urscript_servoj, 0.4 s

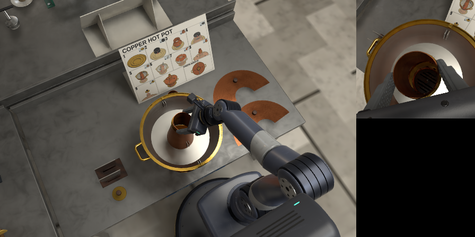R joints -2 3 117 40 41 108, 414 104 1087, 40 43 -81, 73 -68 0, 71. Torso joints 541. Base. Camera 56 339 2195, 32 -19 -93, -45 -89 3
servoj([-0.0291, 0.0488, 2.0403, 0.6905, 0.7110, 1.8918])
rq_move(90)
set_torso([0.541])
set_base([0.000, 0.000, 0.0000])

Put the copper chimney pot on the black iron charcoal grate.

servoj([0.0028, 0.0986, 2.1347, 0.8227, 0.6132, 1.7161])
rq_move(114)
set_base([0.000, 0.000, -0.0001])
